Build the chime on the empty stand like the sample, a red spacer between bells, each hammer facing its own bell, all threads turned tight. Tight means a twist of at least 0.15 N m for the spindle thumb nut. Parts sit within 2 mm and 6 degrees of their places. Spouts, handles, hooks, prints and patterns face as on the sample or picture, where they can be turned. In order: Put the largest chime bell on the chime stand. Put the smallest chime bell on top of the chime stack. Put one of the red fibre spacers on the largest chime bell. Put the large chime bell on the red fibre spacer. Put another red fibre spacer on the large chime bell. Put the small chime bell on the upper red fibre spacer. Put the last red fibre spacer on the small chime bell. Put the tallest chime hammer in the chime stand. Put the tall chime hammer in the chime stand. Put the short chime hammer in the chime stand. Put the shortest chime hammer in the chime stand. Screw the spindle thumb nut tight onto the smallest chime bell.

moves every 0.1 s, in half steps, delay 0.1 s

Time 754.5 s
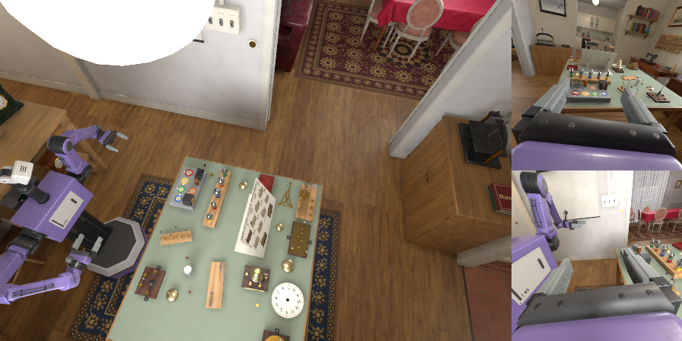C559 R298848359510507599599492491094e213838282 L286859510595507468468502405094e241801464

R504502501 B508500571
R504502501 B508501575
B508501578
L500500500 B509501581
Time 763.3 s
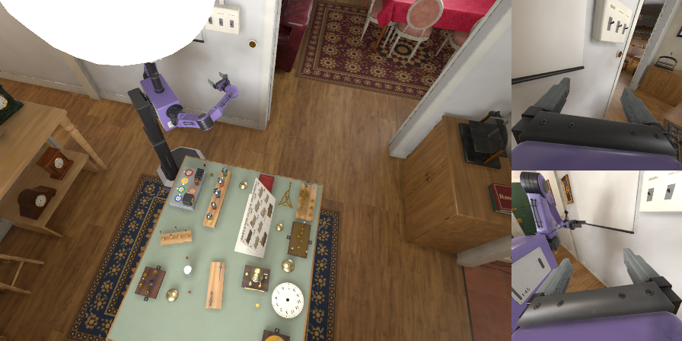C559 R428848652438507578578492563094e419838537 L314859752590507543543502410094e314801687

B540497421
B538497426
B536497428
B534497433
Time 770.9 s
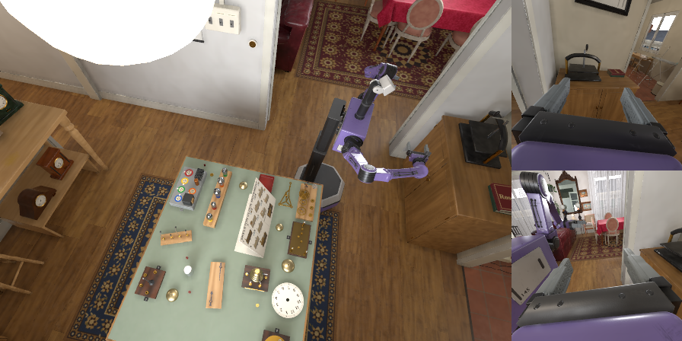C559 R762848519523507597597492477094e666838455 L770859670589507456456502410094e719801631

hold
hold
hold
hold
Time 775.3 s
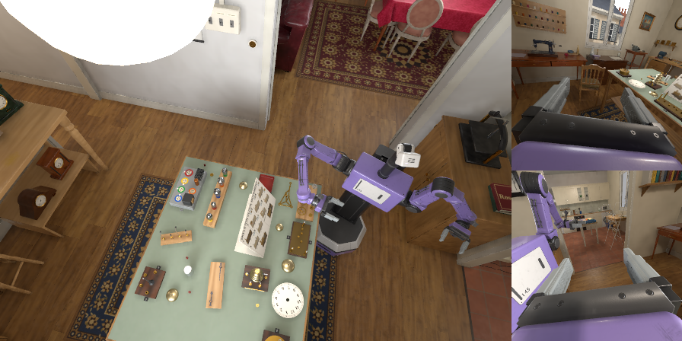C559 R619848397589507455455492411094e580838506 L765859353436507423423502564094e738801414

B518498467
R498500500 B515499473
L500500502 B512499478
B510499483
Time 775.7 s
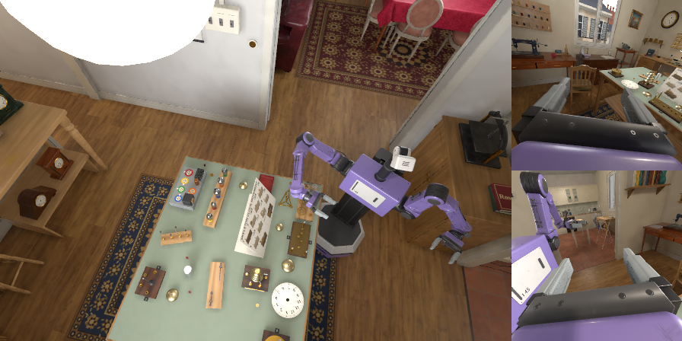C559 R608848400584507447447492415094e579838511 L749859343429507429429502571094e729801405

R504500499 L504500501 B507499488
B503499493
hold
hold
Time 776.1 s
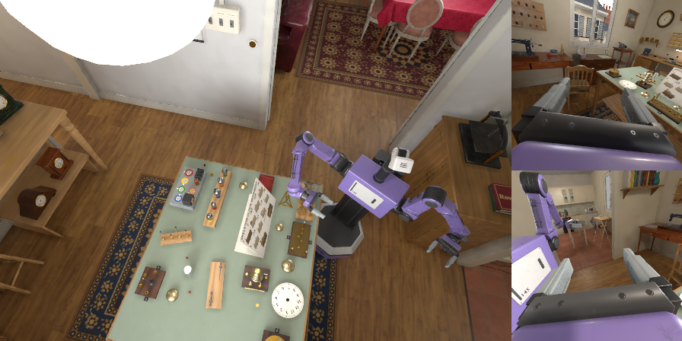C559 R606848400583507445446492416094e579838512 L746859341428507431431502572094e726801403

R500500502
hold
hold
hold
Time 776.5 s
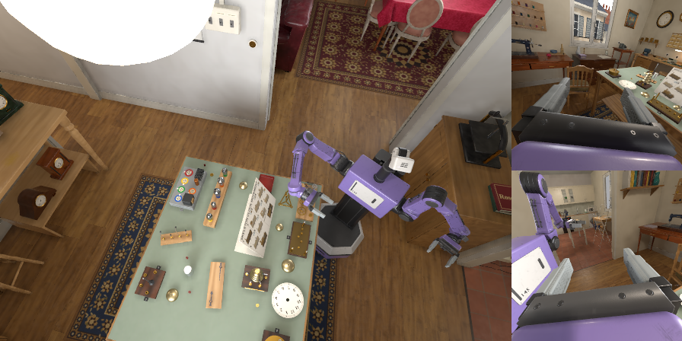C559 R606848401583507445446492417094e579838512 L746859341428507431431502572094e726801403

hold
hold
hold
hold
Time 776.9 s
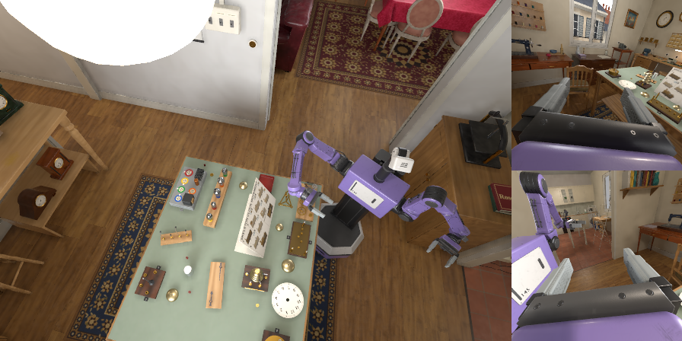C559 R606848401583507445445492417094e579838513 L746859341428507431431502572094e726801403

B500500500
B500500494
B500500482
B500500467
R496500503 L496500501 B500500454
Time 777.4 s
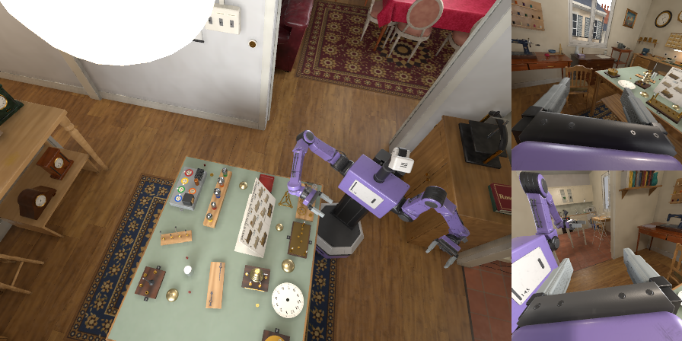C559 R604848404581507442443492418094e582838518 L742859339426507434433502575094e723801402

L494500501 B500500444
R495502505 L494500501 B500500435
B500500428
B499500424
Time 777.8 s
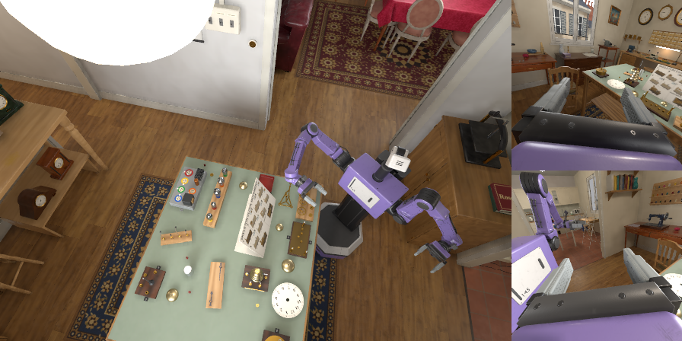C559 R595848421570507429430492429094e593838539 L719859334415507447447502585094e711801398

B499500423
B499500425
B499500428
L498500500 B499500436
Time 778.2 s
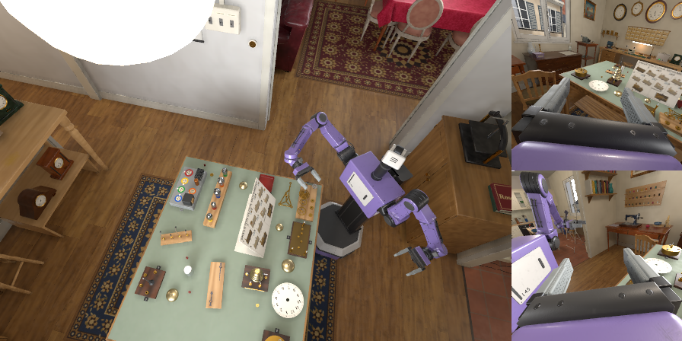C559 R587848445553507415416492447094e612838560 L689859332406507467467502595094e695801397

B499500444
L500500500 B499500455
R500500498 B500500468
L500500498 B500500483
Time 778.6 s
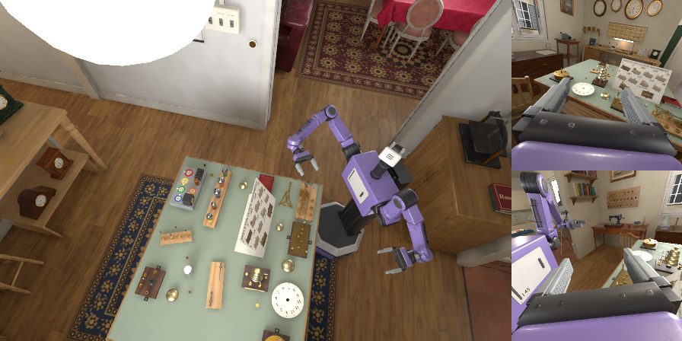C559 R586848463539507408408492461094e626838571 L669859336402507482482502598094e686801398

L499502496
R496502493
hold
R500500498
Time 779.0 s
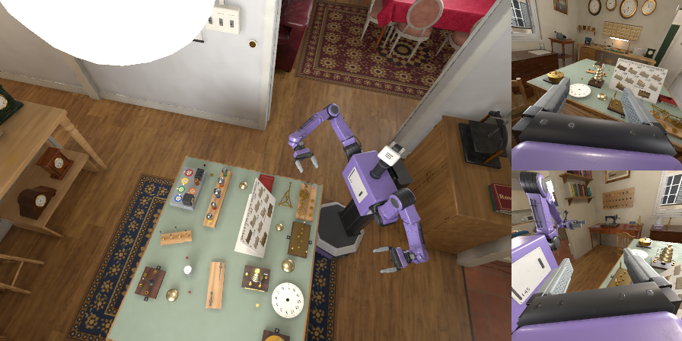C559 R585848464537507407408492462094e626838572 L666859336402507484484502599094e686801398

L498500500
hold
hold
hold
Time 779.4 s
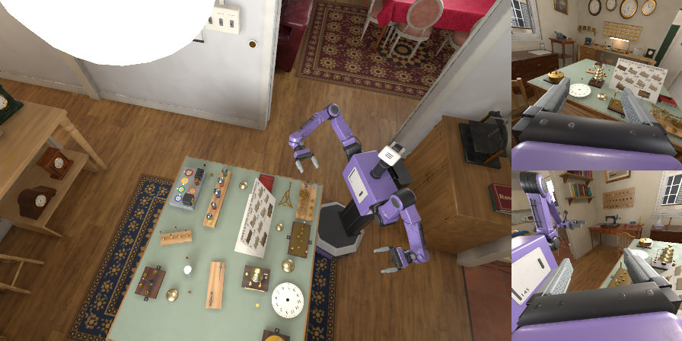C559 R585848464537507408408492462094e626838572 L667859336402507484484502599094e686801398

hold
hold
hold
hold
L495502495
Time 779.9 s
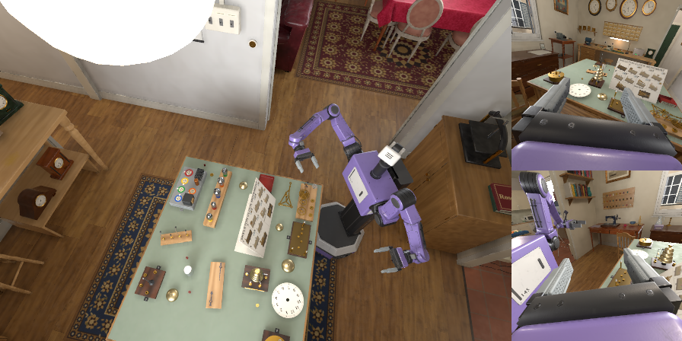C559 R586848464537507407408492462094e626838572 L667859336402507484484502599094e686801398

L489504488500500498500
L484506479499500494500e496500493
L473510469496500493500e496502491
L466512460496500489500e497502486
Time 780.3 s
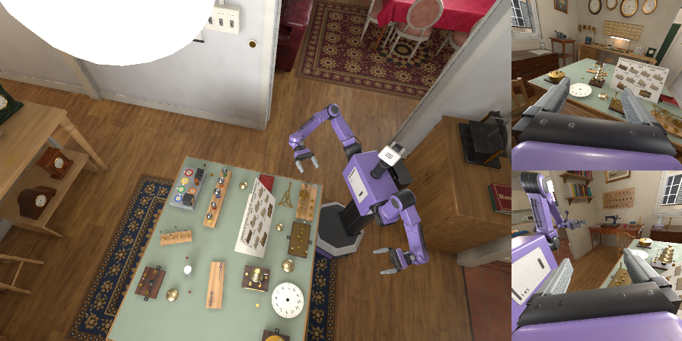C559 R586848464537507407408492462094e626838572 L665860333402509484484503599094e685801397

L455516450493502487500e494502481
L444520442493502483500e491502477
L430524434490502482500e491504473
L417530431488502480500e488506472
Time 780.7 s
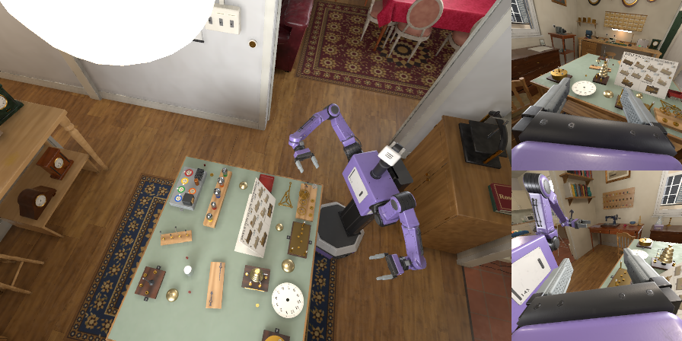C559 R586848464537507407408492462094e626838572 L657862325402516485486508599094e684801393

L400532428483502477500e488508470
L386534427479504476500e485508466
L369534428475504476500e485510464
L354536433473506475500e484512462
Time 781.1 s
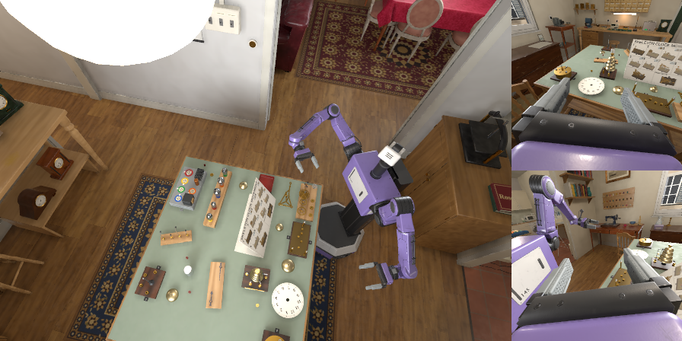C559 R586848464537507407408492462094e626838572 L641867313405526485490519598094e682803388

L337532441469506476500e484512462
L321526452465506478500e484514462
L306520469462506481500e484514462
L294518498464508483500e480518461
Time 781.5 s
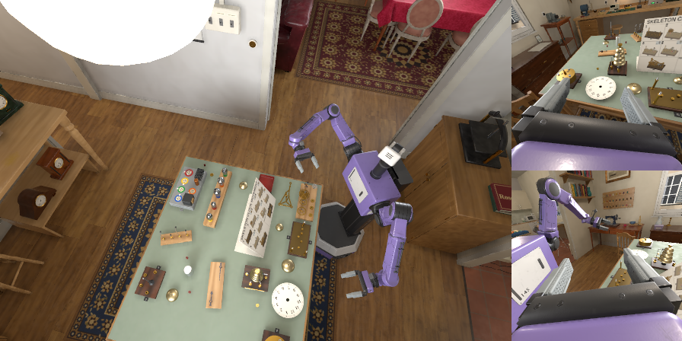C559 R586848464537507407408492462094e626838572 L614872305408535484498537593094e680805381

L285524539471512485500e476520462
L287536587481518487500e472522461
L294546633492524489500e468526462
L307546667500526492500e466528462
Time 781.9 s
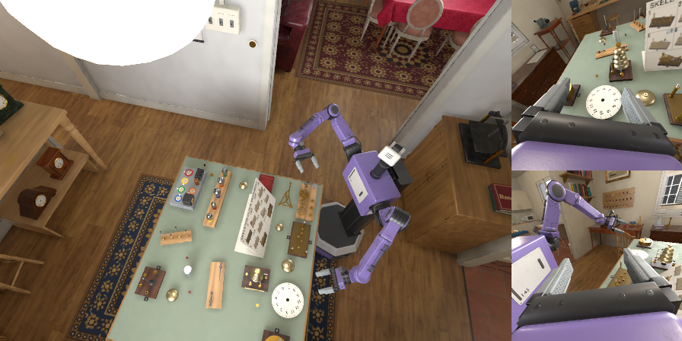C559 R586848464537507407408492462094e626838572 L581877315409540487509548587094e675809375

L323536688503526493500e468530462
L342520690505522495500e469532459
L366510669507512493500e474536452
L394504625508500488500e479542445
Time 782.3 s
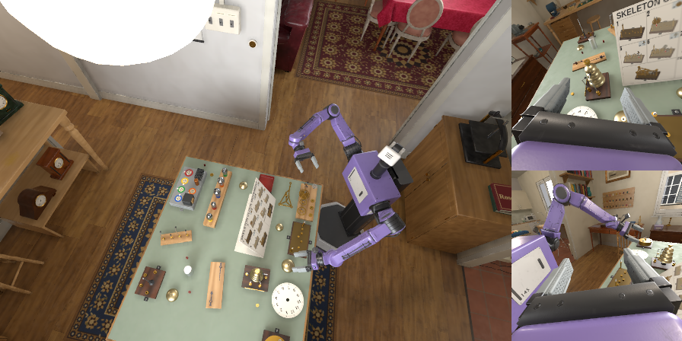C559 R585848464537507407408492462094e626838572 L555882343410544499521546586094e670813369

L423502576507488482500e484546440
L450500534508478478500e490548439
L473498509509474476500e496550440
L491494496513474473500e501550443
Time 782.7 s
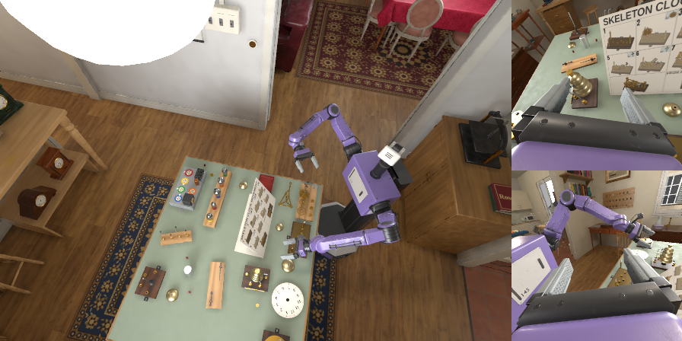C559 R585848464537507407408492462094e626838572 L544882353416553493518540590094e668821360

L504490487515474473500e504548448
L515486483518476470500e505546452
L524486479520478469500e507544456
L534484477521480471500e508542460
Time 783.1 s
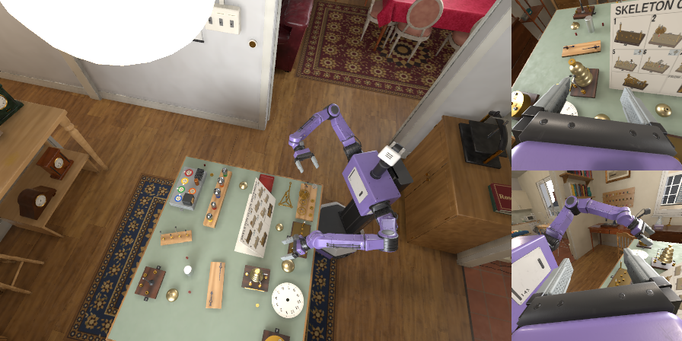C559 R586848464537507407408492462094e626838572 L546880350426567487511530595094e668828352

L540484478523482473500e511540463
L544482477523484473500e512538467
L547482478524486475500e510534469
L545484479522488477500e511530473
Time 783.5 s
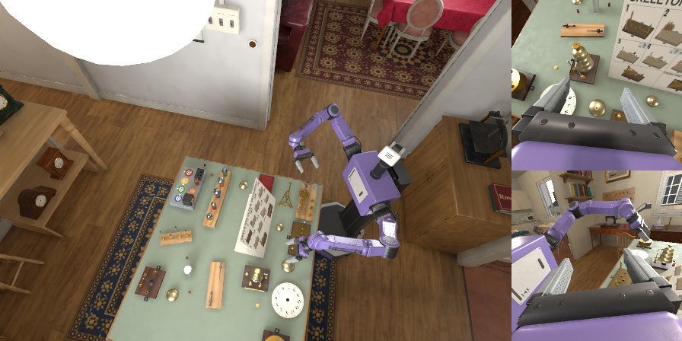C559 R586848464537507407408492462094e626838572 L553877347438578490505517598094e670834346

L543486481520490480500e512528477
L540486484519492484500e511524482
L534488487518494486500e509520484
L529490490514496489500e508516488
